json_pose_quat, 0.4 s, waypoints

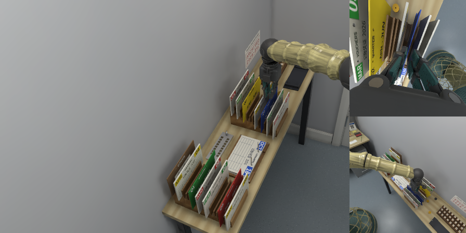R 767 -390 197, 0 1 -100, -100 2 0, 15. Base. Camera 367 791 1317, 46 -55 -70, -85 -49 -17
{"arm": {"position": [0.767, -0.390, 0.197], "rotation": [0.004, -0.699, 0.715, 0.005], "gripper": 0.015}, "base": [0.000, 0.000, 0.000]}

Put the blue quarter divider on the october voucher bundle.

{"arm": {"position": [0.767, -0.389, 0.153], "rotation": [0.000, -0.703, 0.711, -0.001]}}
